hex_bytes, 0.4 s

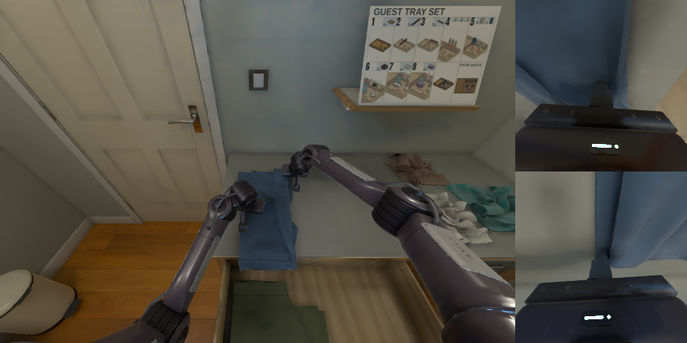R 164 597 605, 0 85 53, -100 0 0, 0. L -26 596 399, 7 94 34, -98 0 21, 0. Base. Head 0 43. Camera 1415, 0 68 73, 100 0 0

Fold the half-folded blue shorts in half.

7DC7D47C47FD8AD801E1B800800800800800800FF6800800800800800
